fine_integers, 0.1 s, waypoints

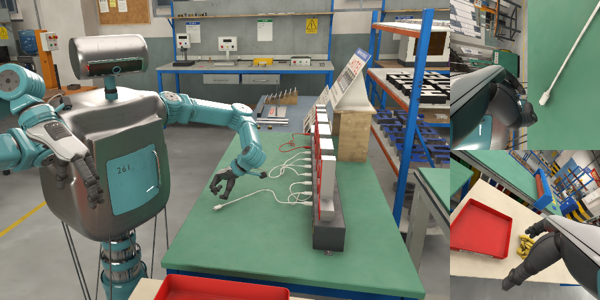R 416 -355 371, 0 0 -100, 100 0 0, 96, tips 15 -12 123, 21 106 124, 4 106 125. L 278 245 49, -16 -49 -86, 95 -31 0, 10, tips 17 -29 106, 18 -65 107, 6 -43 74. Base. Camera 1009 -686 675, -56 76 -35, 81 58 -3
41587,-35460,37083,22199,22221,-6,9600,1505,-1203,12307,2121,10563,12425,405,10632,12533,27802,24507,4869,22249,16232,-6209,1048,1747,-2859,10644,1779,-6508,10742,650,-4305,7439,0,0,0

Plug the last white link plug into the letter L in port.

41608,-35474,37007,22196,22220,-8,9600,1500,-1198,12309,2123,10560,12426,402,10630,12534,27940,24498,3131,22203,16284,-6215,1069,1807,-2922,10631,1776,-6512,10744,650,-4315,7370,10,19,2
